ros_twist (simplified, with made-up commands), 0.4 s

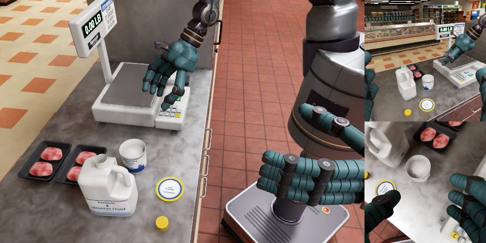R 618 -436 299, 59 -4 -81, -18 -98 -8, 97, tips 0 -65 232, 37 60 234, 0 60 234, -37 60 234. L 616 121 515, 31 -95 -7, -95 -30 -3, 202, tips 0 120 232, 37 -117 234, 0 -117 234, -37 -117 234. Camera 1040 294 921, -44 -60 -67, -81 59 0

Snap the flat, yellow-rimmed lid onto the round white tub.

right_twist: {linear: {x: 0.070, y: 0.155, z: -0.099}, angular: {x: -0.02, y: 0.26, z: 0.20}}
right_gripper: {position: 0.096}
right_thumb: {thumb_x: 0.000, thumb_y: -0.013, thumb_z: 0.000}
right_index: {index_x: 0.000, index_y: 0.011, index_z: 0.000}
right_middle: {middle_x: 0.000, middle_y: 0.011, middle_z: 0.000}
right_ring: {ring_x: 0.000, ring_y: 0.011, ring_z: 0.000}
left_twist: {linear: {x: 0.000, y: 0.000, z: 0.000}, angular: {x: 0.00, y: 0.00, z: 0.00}}
left_gripper: {position: 0.202}
left_thumb: {thumb_x: 0.000, thumb_y: 0.000, thumb_z: 0.000}
left_index: {index_x: 0.000, index_y: 0.000, index_z: 0.000}
left_middle: {middle_x: 0.000, middle_y: 0.000, middle_z: 0.000}
left_ring: {ring_x: 0.000, ring_y: 0.000, ring_z: 0.000}
